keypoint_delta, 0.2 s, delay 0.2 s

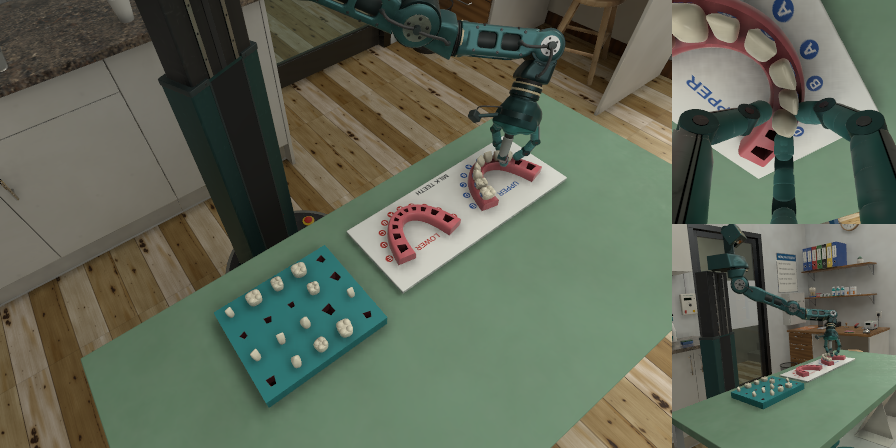R 350 727 754, 5 100 0, 54 -3 84, 24, tips 0 -21 152, 17 10 151, -18 10 152. Base. Camera 776, -5 78 62, 100 7 0

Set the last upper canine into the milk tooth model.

R500492500494500491506500510t500496500i507503502m496502500 B500500500
